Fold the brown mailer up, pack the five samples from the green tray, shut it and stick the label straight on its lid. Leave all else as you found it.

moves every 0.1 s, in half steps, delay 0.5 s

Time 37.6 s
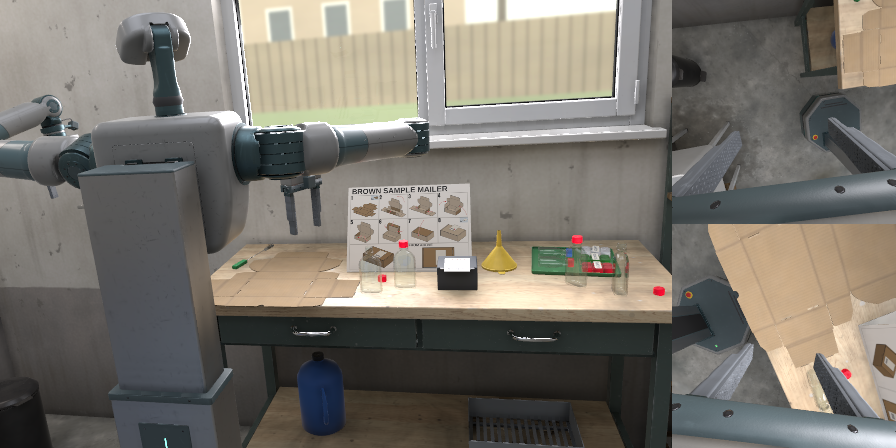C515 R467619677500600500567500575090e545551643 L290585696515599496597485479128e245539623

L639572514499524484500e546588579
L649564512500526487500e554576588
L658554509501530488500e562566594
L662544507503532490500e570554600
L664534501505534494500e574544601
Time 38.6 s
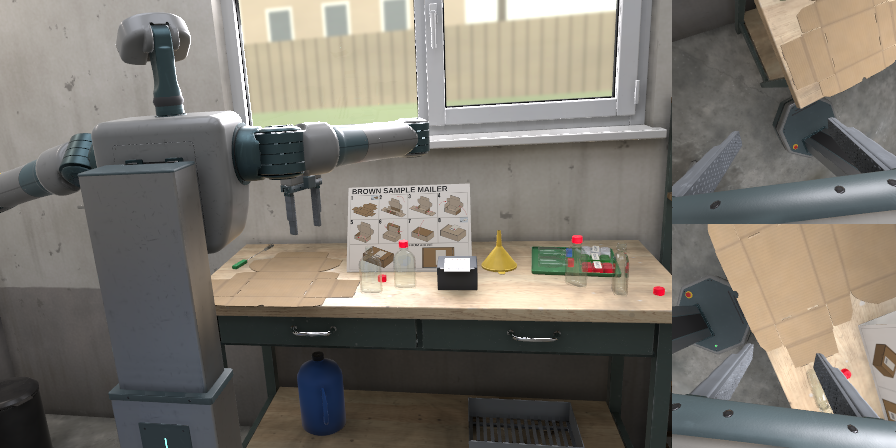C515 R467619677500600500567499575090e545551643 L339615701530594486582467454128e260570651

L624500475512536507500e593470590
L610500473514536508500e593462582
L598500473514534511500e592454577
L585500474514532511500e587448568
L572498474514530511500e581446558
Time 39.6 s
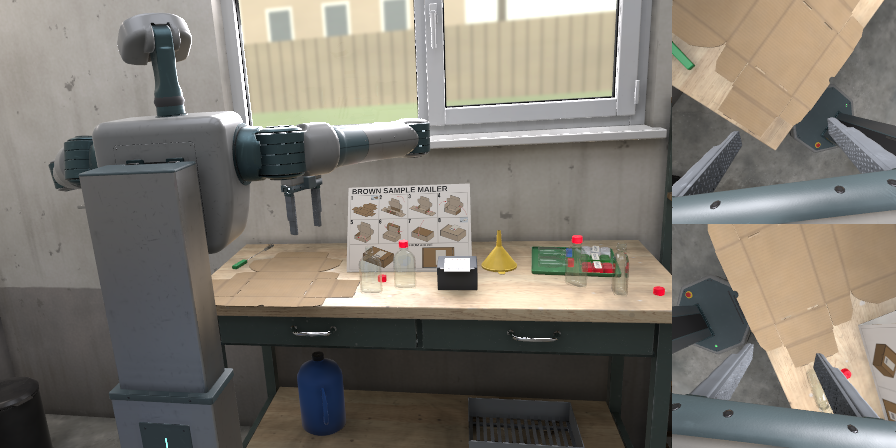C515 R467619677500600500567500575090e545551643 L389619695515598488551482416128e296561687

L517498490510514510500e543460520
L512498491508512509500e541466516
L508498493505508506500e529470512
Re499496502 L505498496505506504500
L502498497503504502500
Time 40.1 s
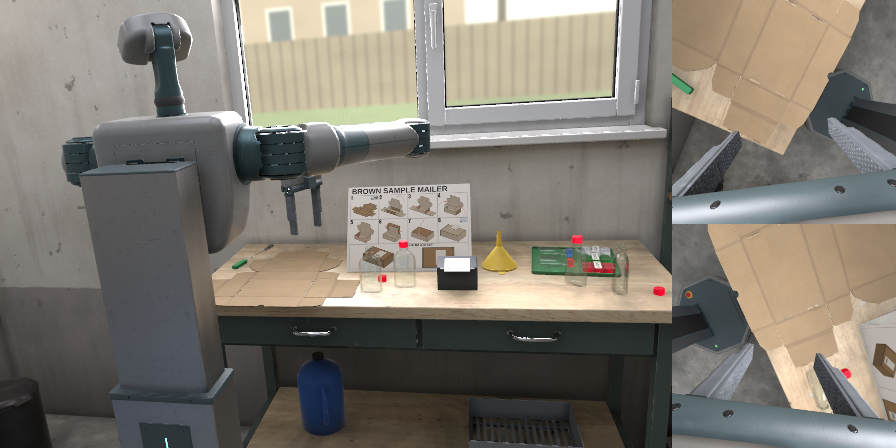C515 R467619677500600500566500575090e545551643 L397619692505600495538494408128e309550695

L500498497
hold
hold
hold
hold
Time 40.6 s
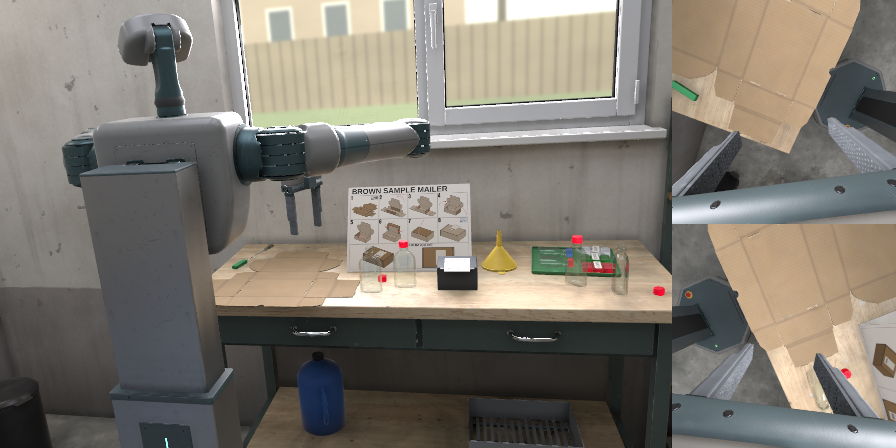C515 R467619677500600500566500575090e545550643 L399619691500600500532500405128e314544697

hold
L498498496
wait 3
R481526488500492503487 L529532512502512491485
R462554477501482506474 L556568525500524483471
R448576466500476507500 L579598534501532476500
R442584464501474508487 L589608542500536473486
R440584463501474508500 L592612541503536470500
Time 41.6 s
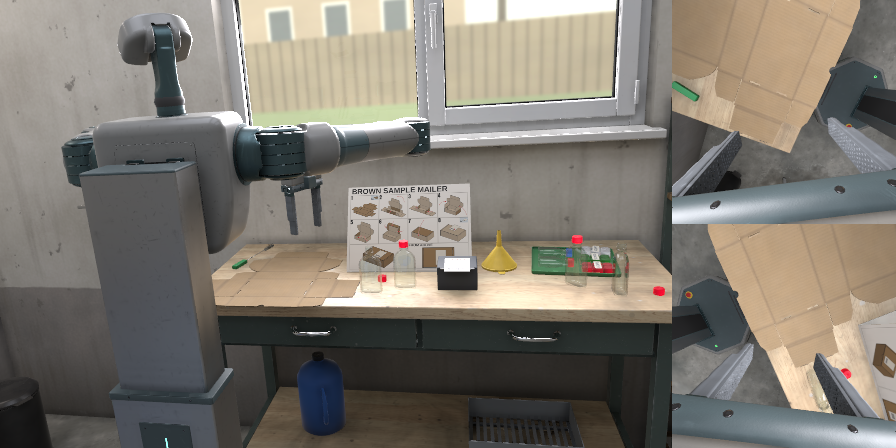C515 R467619677500600500567500575090e545550643 L398619691500600500532500405128e314544697

R440586460501474508487 L593612540503538470485e534588495
R440586460501474508500 L593610540504538471500e538586493
R440586460501474508488 L592610541504536471489e543582492
R440586460501472508500 L586608539504534471500
R440586460501472508487 L576604535505530474497
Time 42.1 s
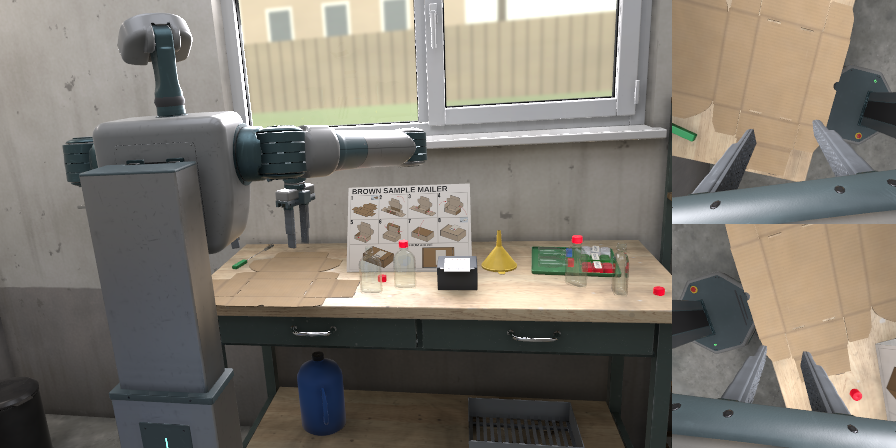C515 R459633672496600500555502583051e542560645 L413636698514599498512496401084e319558697

R440586460501474508500 L556592525503524480500
R440584460501474508487e464562505 L538580516504516485500
R440586460501474508500e462560504 L520570507
R443580462502474507500 L509562502
R459558472502482507500 L503542500
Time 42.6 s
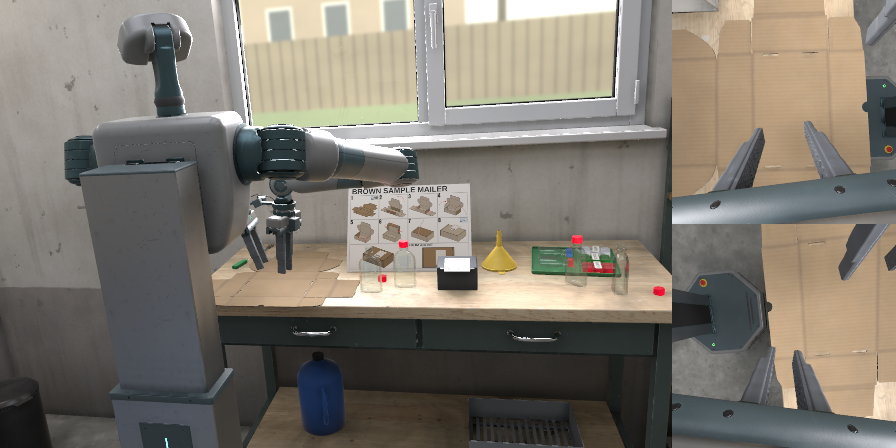C515 R447650664491600499539504592013e535574647 L430659706531595493487498401056e327574696

R478532483502490504500
hold
hold
hold
hold
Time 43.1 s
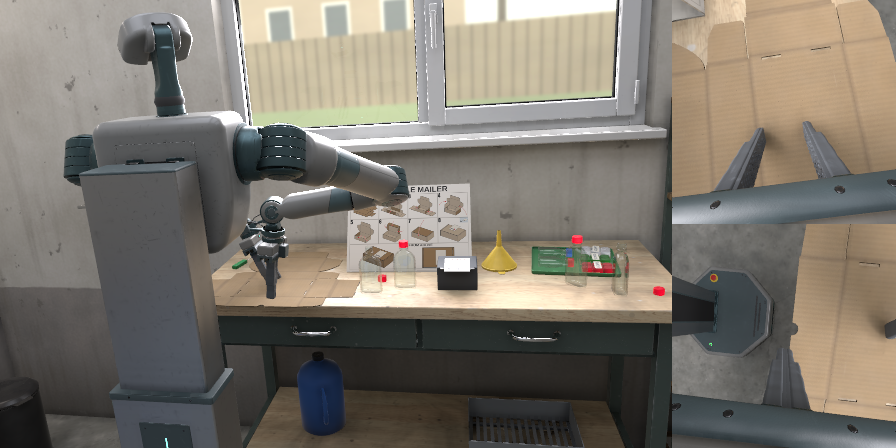C515 R436667656486599498522505597000e528585648 L435671708537593493480500402056e331583693

hold
R500498500
hold
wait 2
R502512501
R502526504
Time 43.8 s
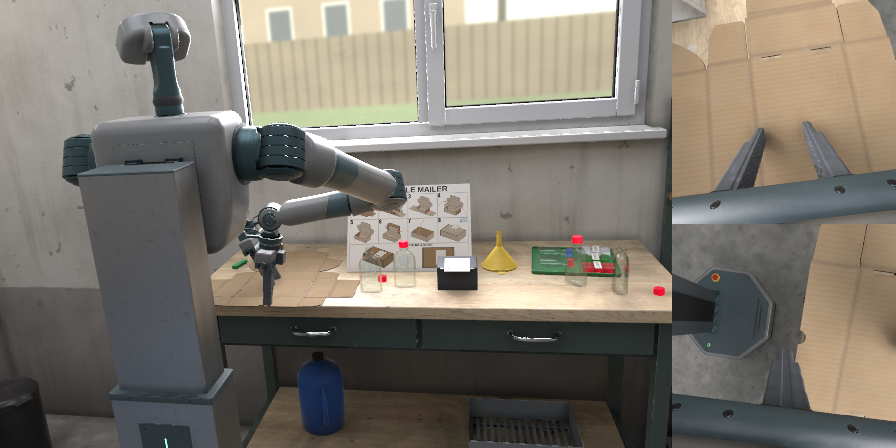C515 R435668656485599498520505598000e527587647 L435671708537593492480500402056e331583693

R503526512
R504516521
R506498519
R503484512
R504468511503500500500
R504456515506500499500
R506448522512500497500
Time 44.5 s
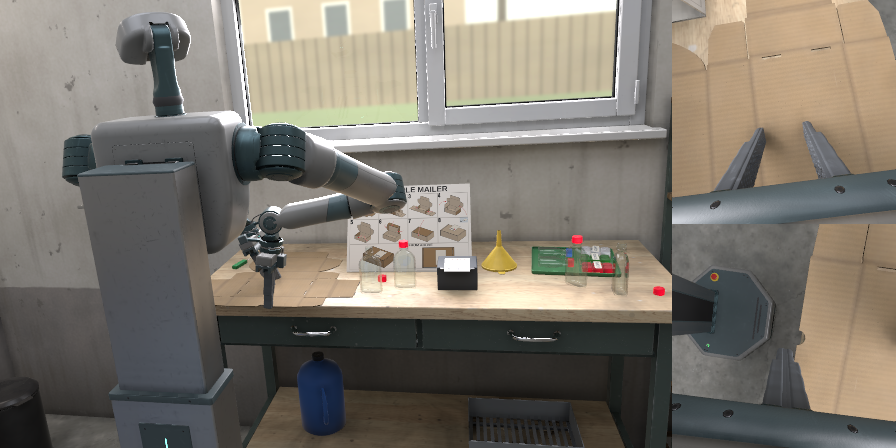C515 R435672657485599498520505598000e527588647 L435671708537593492480500402056e331583693

R506444529518500496500
R508446539524500495500
R509454542526500495500
R512468551528500493500
R513482562528500493500
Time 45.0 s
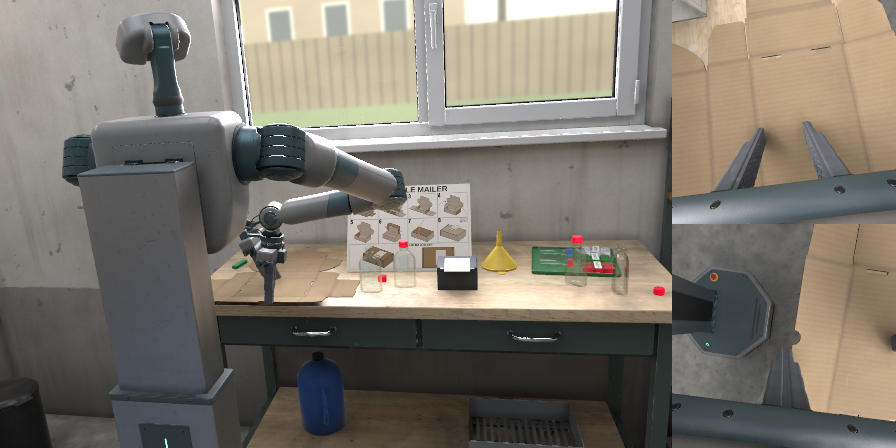C515 R435668659486599498520505598000e527586648 L435671708537593493480500402055e331583693

R516496569521500496500e500486507
R518502573515500496500e502484507
R516512575
R514522571
R515536564499500502500
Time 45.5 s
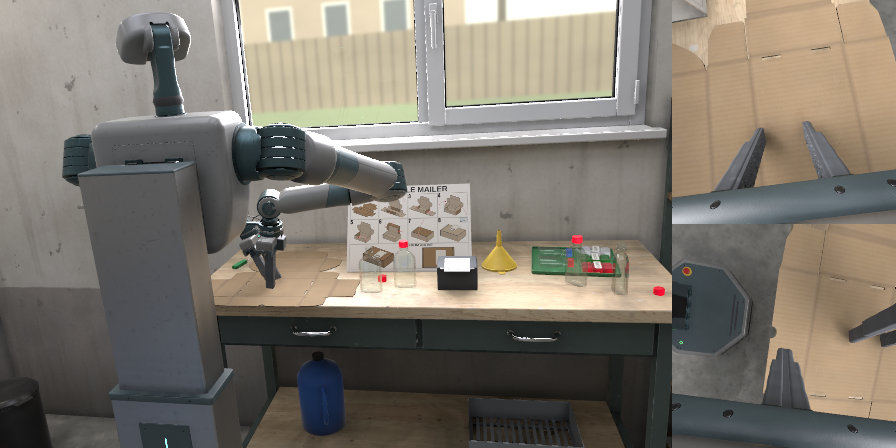C515 R437658668489598516520486597000e528581650 L435671708537593493480500402055e331583693

R514546555493500502500
R510556543484500505500
R506560532475500506500
R503546520
R502526511488500503500
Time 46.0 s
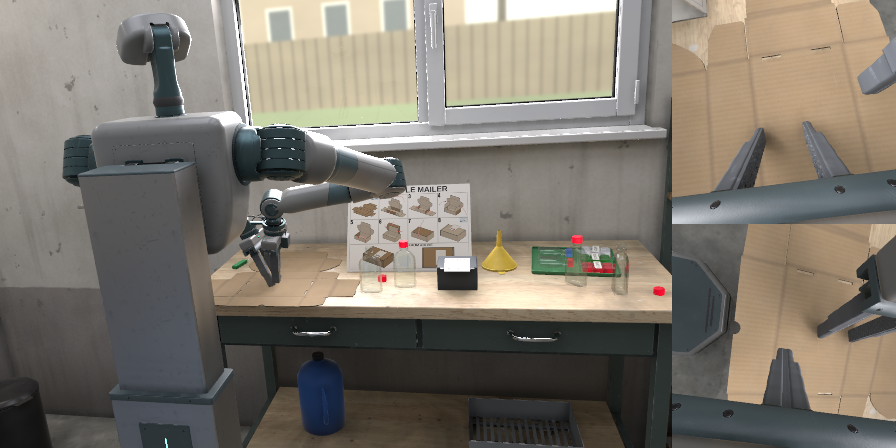C515 R440661683491597522519480596000e528579651 L435671708537593493480500402055e331583694

hold
hold
R501500498
hold
hold
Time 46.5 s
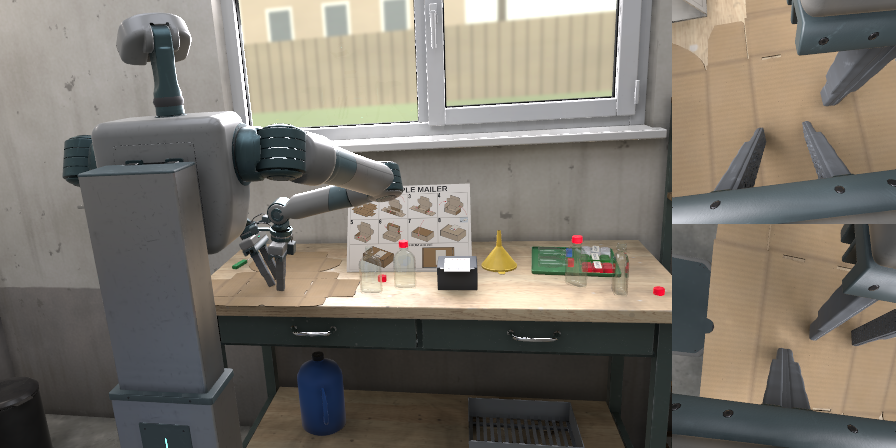C515 R441671689488599510520492598000e525581652 L435671708537593493480500402055e331583694

hold
R501502498
R502504497
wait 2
R500466493508500499500
R499430484515500496500
R494410465518500496500e518458503
R488418439510500497500
R480456403494500501500
R474494375479500504500
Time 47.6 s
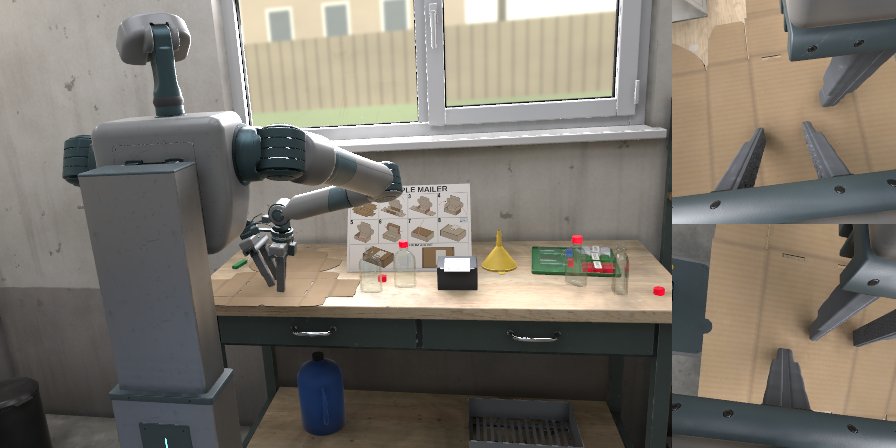C515 R441671689488599510520493598000e526581651 L435671708537592493480500402055e331583694

R472522361470500507500
R472536364468500506500
R480546397474500505500
R485550436
R493538470
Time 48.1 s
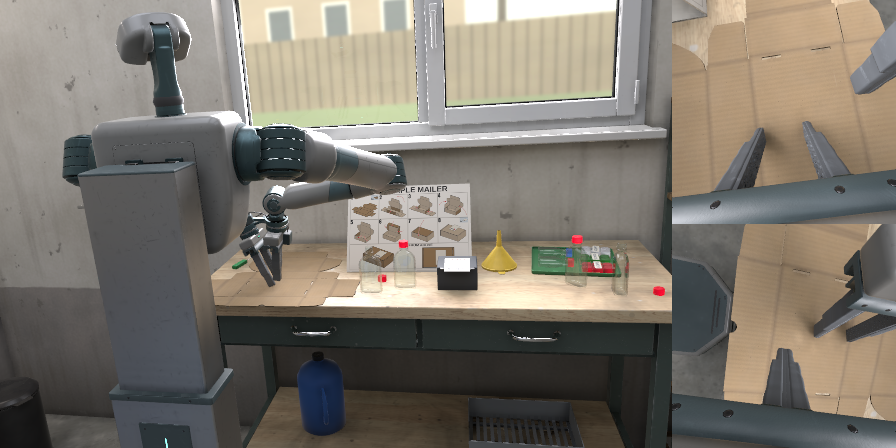C515 R439658678489598516520487597000e529577651 L435671708537593493480500402055e331583693

hold
R501508496497500500500
hold
R501502498
hold
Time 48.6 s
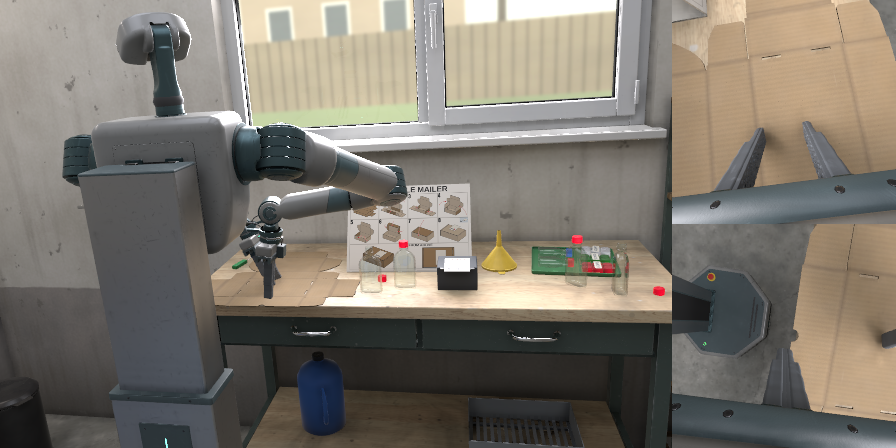C515 R435666657486599499520504598000e528586648 L435671708537593493480500402055e331583693

R500504500
R500518503
R500532507500498500500
R501530516
R503518522e495496506
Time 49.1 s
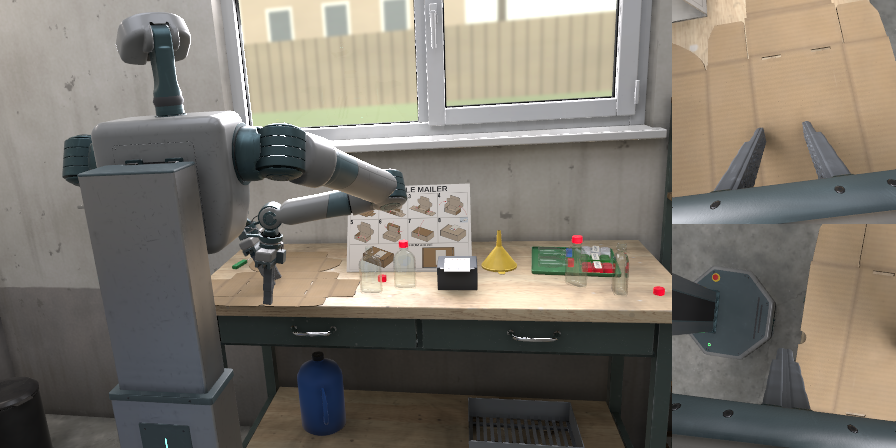C515 R435668656485599498520505598000e528586647 L435671708537593493480500402055e331583693

R504498521
R504484515
R503468512503500500500
R504456515506500499500
R505448524514500498500
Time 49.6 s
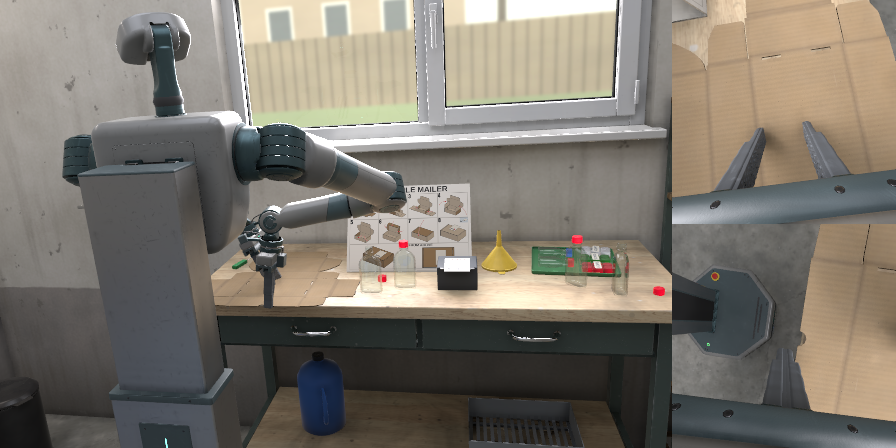C515 R435672657485599497519505598000e527588647 L435671708537593493480500402055e331583693

R507444530520500497500
R507446540525500496500
R510452550529500494500
R512466561530500493500
R513482572530500493500
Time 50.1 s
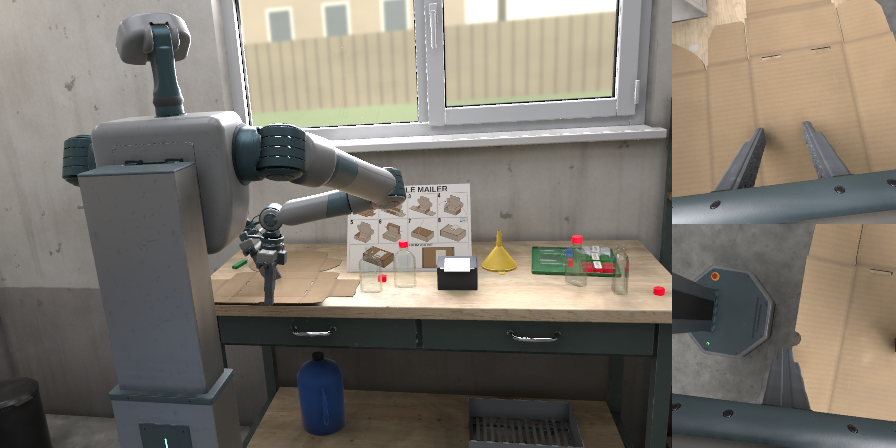C515 R435668659486599498519505598000e527584649 L435671708537593493480500402055e331583693

R518496583525500496500
R518508586517500498500
R519516582511500498500
R517524578
R516538569500500500500e494500505
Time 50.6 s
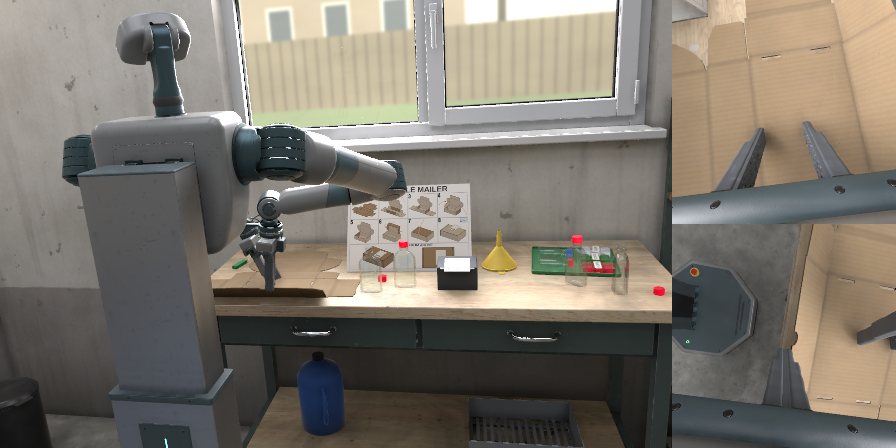C515 R437659665488599511519491598000e528580650 L435671708537593493480500402055e332583693

R513550560493502502500e491504506
R511562546483502502500
R508566533476502505500
R508558523479500504500
hold
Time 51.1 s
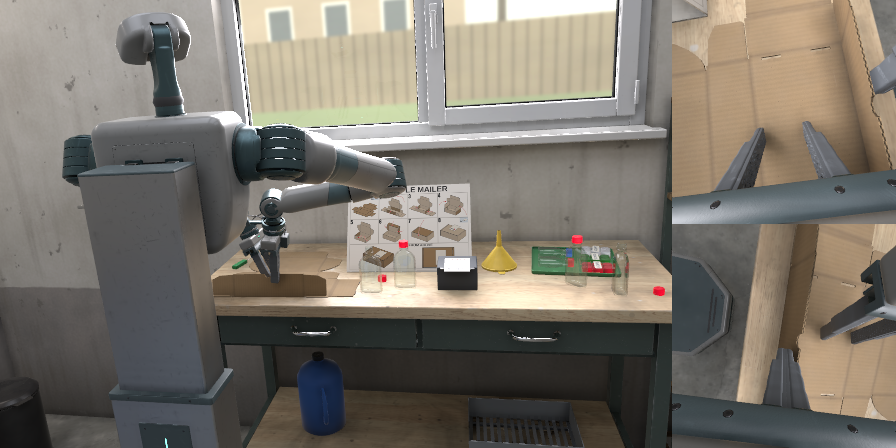C515 R440660682490597522518480596000e528579651 L435671708537593493480500402055e331583694

hold
hold
hold
hold
hold
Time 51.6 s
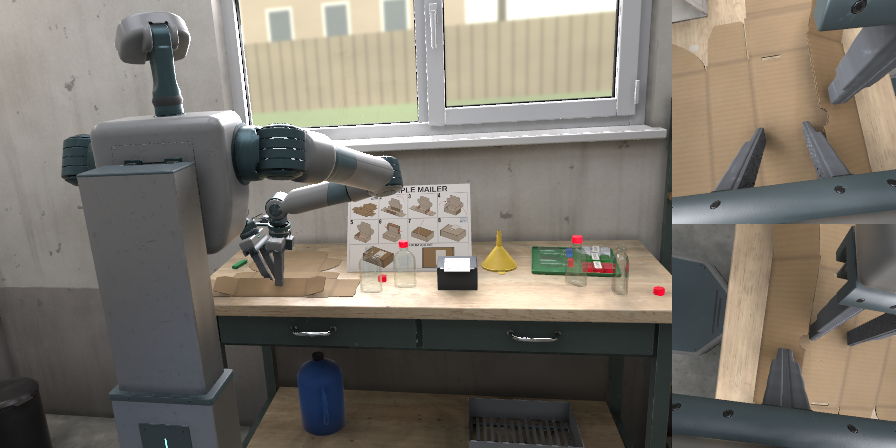C515 R441666688488599511519491598000e525578653 L435671708537593493480501402055e332583693

hold
hold
R501504498514500498500
R500478490525500496500
R498452476526500495500
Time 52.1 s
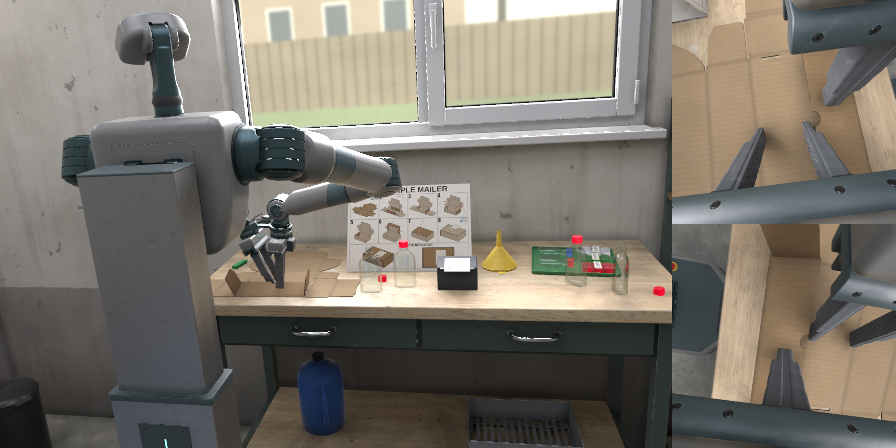C515 R441668689488599509519494598000e525579653 L435671708537592493480500402055e332584693

R495428466520500497500
R494410468
R499402484506500502500 L497518498
R516414525504500505500 L498494499
R536438565503498510500e542446484 L495468504499496502500
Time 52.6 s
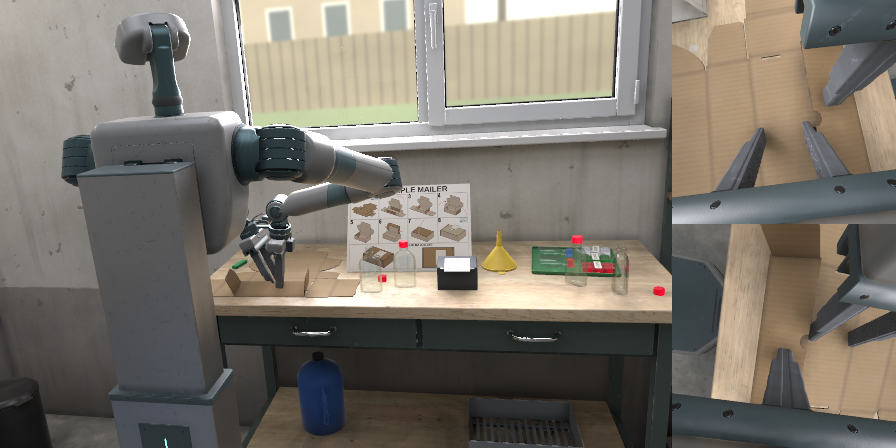C515 R441667688490598517519486597000e526579652 L435671708537592492480500402055e331584693

R545466596503498512500e536460482 L482446527500478503500
R543486612504498511500e520474490 L468432553500458503500
R534504618507498508500e502490501 L448448576501438506500
R526514625509498504500 L436470592499426504500
R523522630509498502500 L430486603499418504500
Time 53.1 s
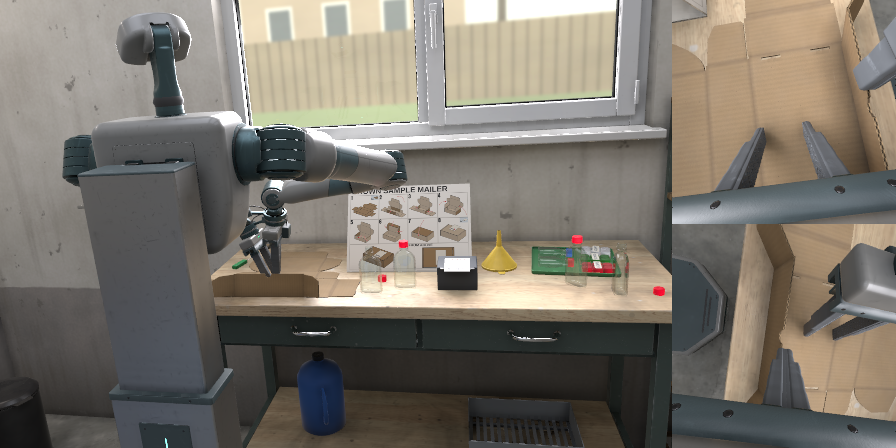C515 R441650686489597524519479596000e531570651 L435671708537593492480500402055e331583694

R522528631509500502500 L428494606501416506500e477490498
R522528631509500502500 L427494608501414506500
R521528628510500500500 L426494605501414506500
R522528627 L425494604501414506500
R521530626508500499500 L423494602501414506500
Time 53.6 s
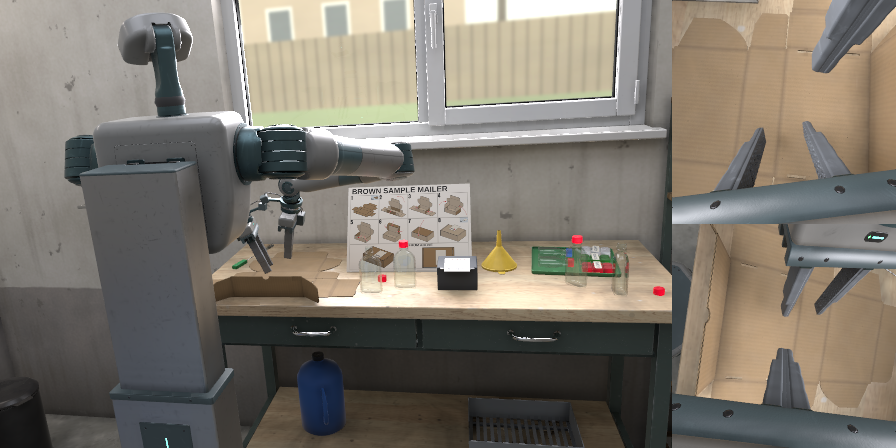C515 R448649707483595526519478596000e533567651 L428662719535594503509500400056e325577694

R520536617508500499500e431526536 L423494602500414507500
R518544603509500502500e430530533 L422496601500416507500e530492510
R512556577507500500500 L425500596500418507500
R508566549 L432508587502426507500
R503572522 L452524561502446504500
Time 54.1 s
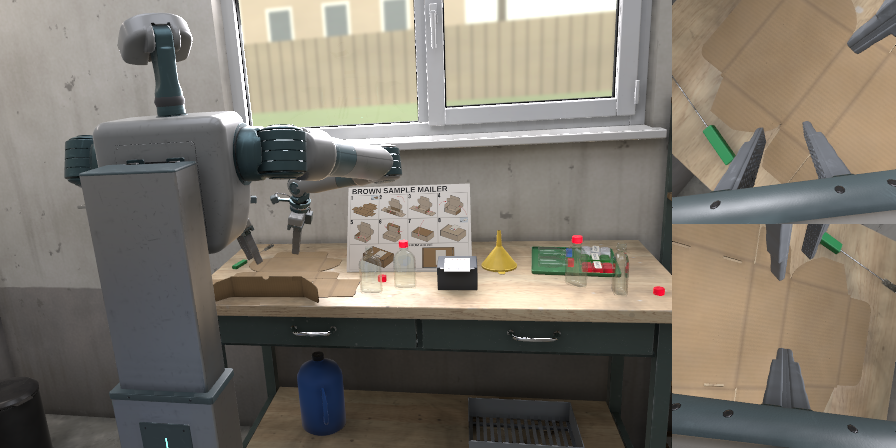C515 R453655736482594530518473595000e522570658 L412661742523595522567501426056e321576694

R502572507 L472538534502468504500
R500552500 L486534512
R500530497
L497508500
hold
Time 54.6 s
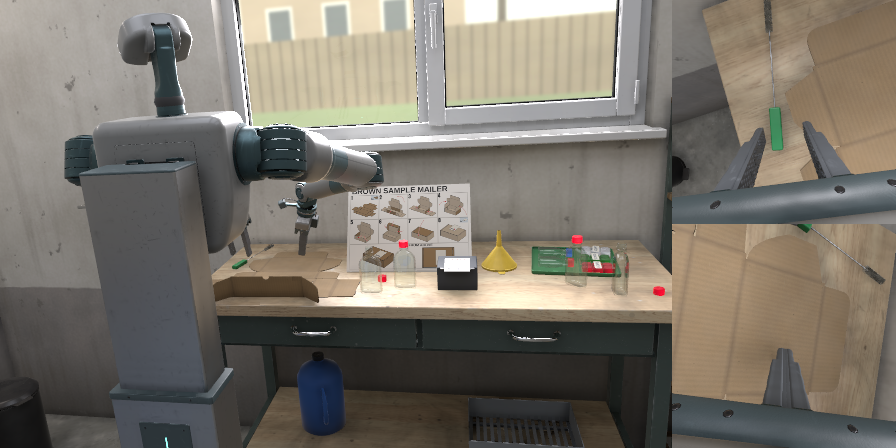C515 R455665754482593533518470594000e511577662 L397661762504596529596504473056e327576695

hold
hold
hold
hold
hold
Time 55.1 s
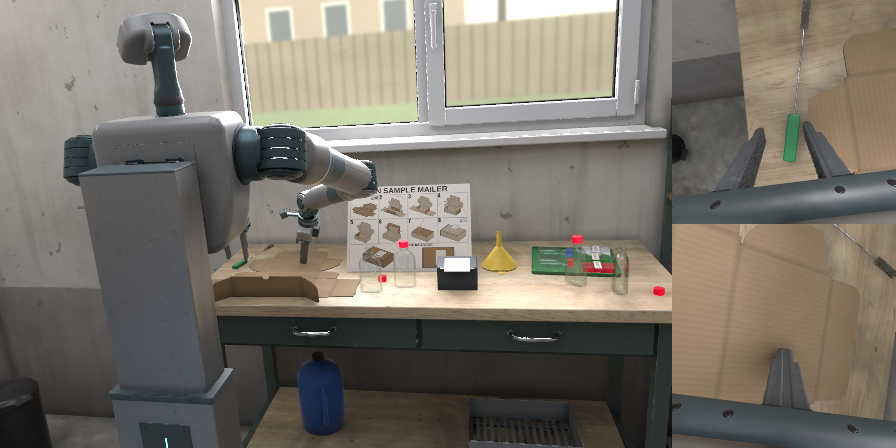C515 R456671754482592535518469593000e509580662 L395666765500596529598505482056e329578695

L502500501
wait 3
L502520501
L505536504
L512536501
L518520499
L515502496
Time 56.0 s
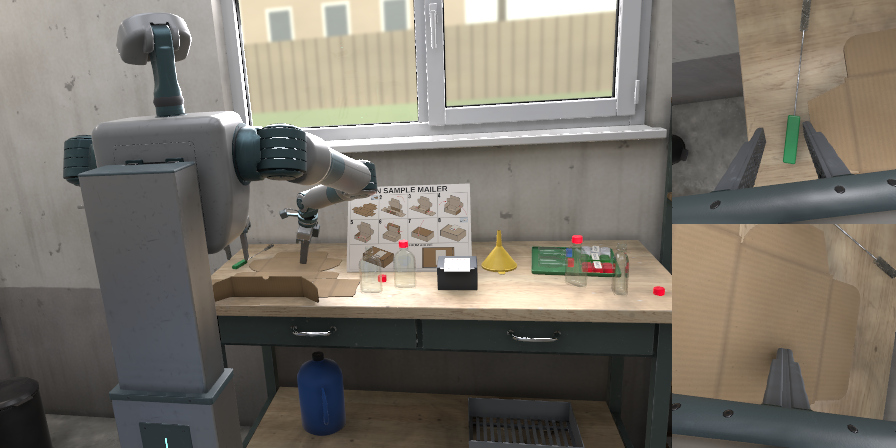C515 R456671754482592534518469593000e509580662 L395666765500596530598505482056e330579695

L512490497501500498500
L512476497502502497500
L511460498502502494500
L517452498501504486500
L525452496501506478500e469482502
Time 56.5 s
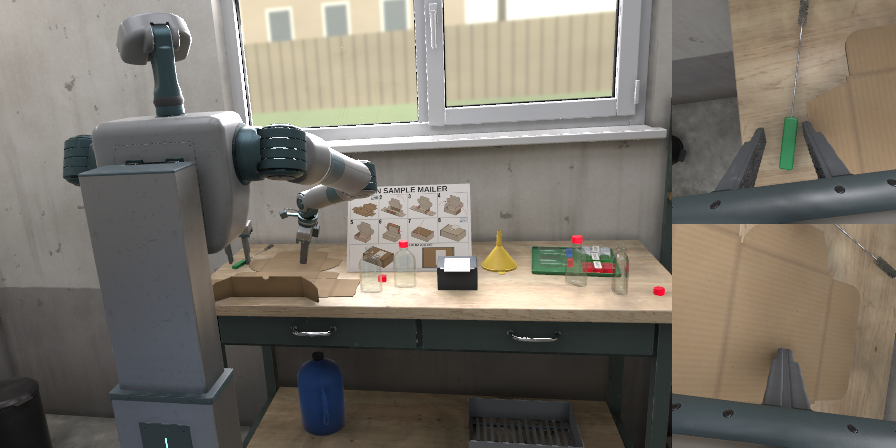C515 R456671754482592534518469593000e509580662 L396671765500596530598505482055e332581695

L539462494499508472500
L553472490498510469487
L561486486499510472500
L564496481500508477484
L567500478499506484500
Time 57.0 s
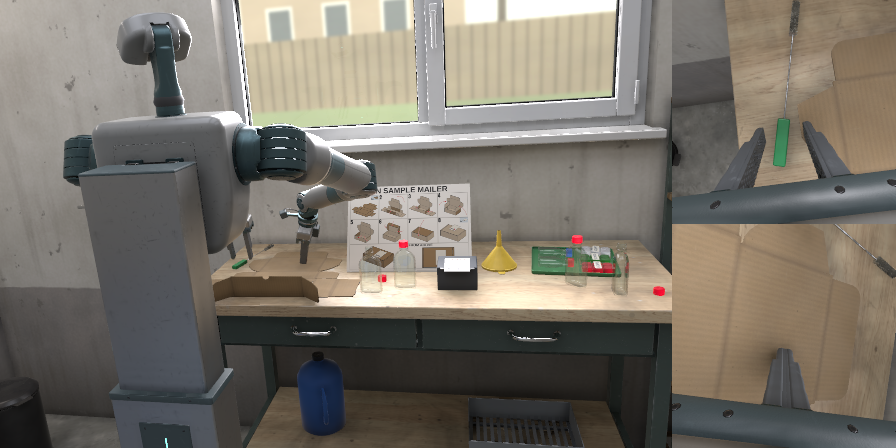C515 R456671754482592534518469593000e509580662 L399665765505595530598501481056e331580695

L571502476499504492484
L572504477
L570510477500500500487
L567518480
L560528483502498504500e565510504
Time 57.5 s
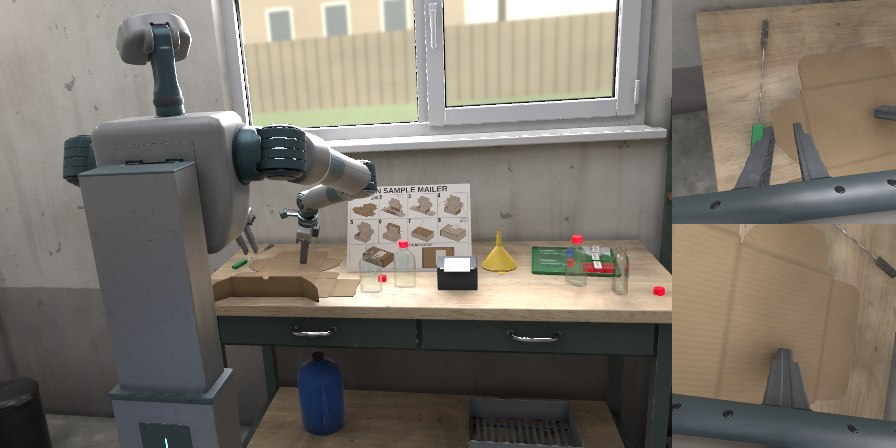C515 R456671754482592534518469593000e509580662 L410661763524593529595483475028e326580694

L550542487504494515500e582512501
L538550489505492524500e591510498
L522540494504492521500
L512522497
hold
